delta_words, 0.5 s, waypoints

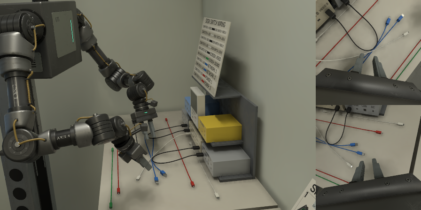R -71 574 1130, 47 82 32, 58 -1 -82, 23. L -63 590 1445, 24 91 -34, -82 0 -58, 27. Base. Camera 1486, -1 29 96, 100 5 0

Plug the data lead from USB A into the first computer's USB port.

R right 8 up 4 near 64 tipnear 6 ccw 6 tipleft 8 L left 25 down 15 near 105 cw 22
